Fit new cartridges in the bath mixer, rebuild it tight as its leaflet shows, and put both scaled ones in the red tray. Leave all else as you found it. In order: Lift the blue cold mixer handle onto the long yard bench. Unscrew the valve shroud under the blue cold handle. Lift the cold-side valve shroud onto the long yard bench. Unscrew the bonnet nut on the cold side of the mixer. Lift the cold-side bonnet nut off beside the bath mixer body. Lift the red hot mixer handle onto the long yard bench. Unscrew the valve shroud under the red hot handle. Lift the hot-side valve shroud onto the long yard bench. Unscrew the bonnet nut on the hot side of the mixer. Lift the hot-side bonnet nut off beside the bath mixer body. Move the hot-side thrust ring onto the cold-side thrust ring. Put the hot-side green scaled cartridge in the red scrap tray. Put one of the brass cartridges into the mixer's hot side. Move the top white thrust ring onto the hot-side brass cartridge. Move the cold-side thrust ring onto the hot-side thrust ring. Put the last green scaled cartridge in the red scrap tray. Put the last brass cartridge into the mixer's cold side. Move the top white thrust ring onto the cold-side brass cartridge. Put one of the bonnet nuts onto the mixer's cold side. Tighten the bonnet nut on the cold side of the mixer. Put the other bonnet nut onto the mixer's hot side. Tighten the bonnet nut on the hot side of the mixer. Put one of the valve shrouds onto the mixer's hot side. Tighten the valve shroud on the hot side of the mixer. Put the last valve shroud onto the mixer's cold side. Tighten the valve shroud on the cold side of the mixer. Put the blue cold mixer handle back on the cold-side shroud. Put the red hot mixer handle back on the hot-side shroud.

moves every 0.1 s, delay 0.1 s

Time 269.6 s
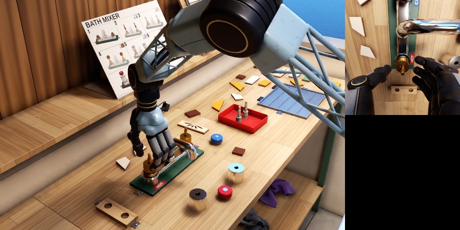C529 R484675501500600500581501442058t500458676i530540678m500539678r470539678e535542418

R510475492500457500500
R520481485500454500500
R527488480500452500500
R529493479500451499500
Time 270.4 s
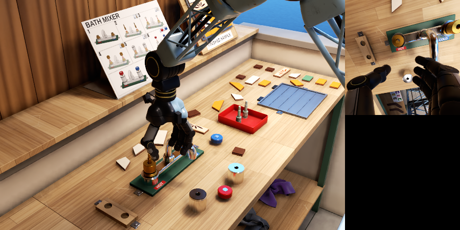C529 R500664488499600500575500566059t500458676i530540678m500540678r470540678e560520423

R529510477500450499500
R528514479500450499500
R526517481499451499500
R523522483499452499500
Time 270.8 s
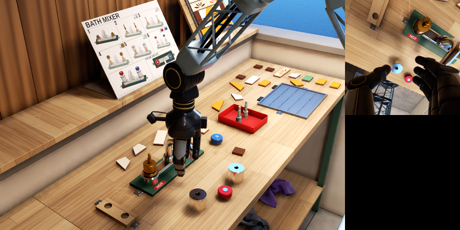C529 R512668479500600501511499599059t500458676i530540678m500540678r470540678e571513426

R518526486500452500500
R515530489500452500500
R510529493500458500500
R505525496499466500500
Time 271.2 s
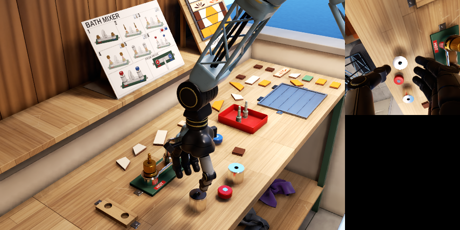C529 R520678473500600501444500583059t500458676i530540678m500540678r470540678e573514433

R502515499499479500500
hold
hold
hold
